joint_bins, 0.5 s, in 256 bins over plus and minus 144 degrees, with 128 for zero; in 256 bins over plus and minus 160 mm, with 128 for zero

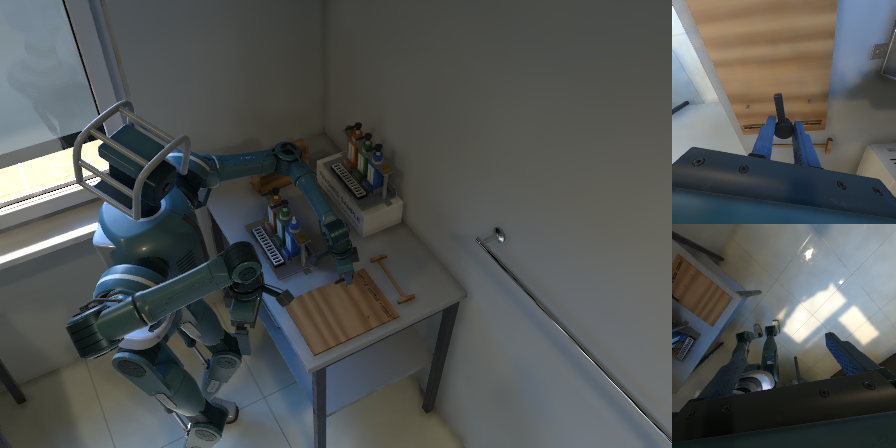R joints -10 134 37 95 -44 104 -151, 362 -317 518, 0 0 -100, 0 -100 0, 110. L joints 81 34 -95 90 -108 77 74, 530 161 123, 18 5 -98, -26 97 0, 24. Torso joints 449. Base. Camera 612 -1075 1640, -7 69 -72, 99 11 1

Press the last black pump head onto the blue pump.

128 128 128 128 128 128 128 255 132 148 130 151 131 133 129 32 128 128 128 128
